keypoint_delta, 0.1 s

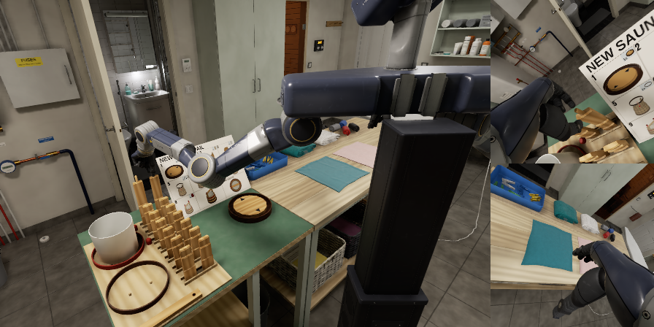R 565 413 1105, 0 100 0, -27 0 96, 96, tips 15 -12 123, 21 106 124, 4 106 125, -13 107 122, -28 104 102. L -414 519 990, 0 100 0, 63 0 -77, 14, tips 15 -26 124, 15 -67 125, 6 -44 75, -10 -40 66, -22 -39 60. Base. Camera 1645, -2 45 89, 100 4 0

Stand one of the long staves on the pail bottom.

L499504500505500497499500504t500501500i500500501m500500500r500500500l500500500 B500500500
